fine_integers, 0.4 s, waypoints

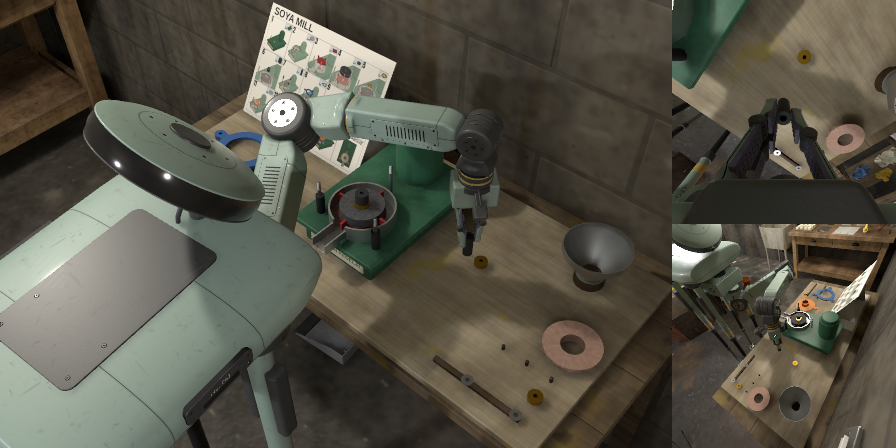R 622 -198 197, 0 -1 -100, 62 -79 1, 17. Base. Camera -303 -647 1285, 53 45 -72, 61 -79 -5
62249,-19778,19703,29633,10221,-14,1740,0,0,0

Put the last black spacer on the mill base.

67458,-6062,23086,26838,16302,50,48,5,-2,-2
